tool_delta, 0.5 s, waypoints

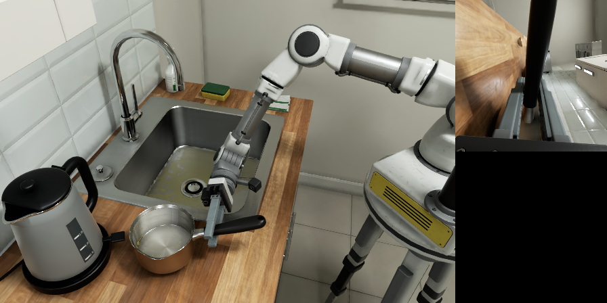R -35 611 460, -15 4 -99, -26 -96 0, 18. Camera 682, 0 63 77, 100 0 0

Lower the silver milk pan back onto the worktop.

R496489500500500498482
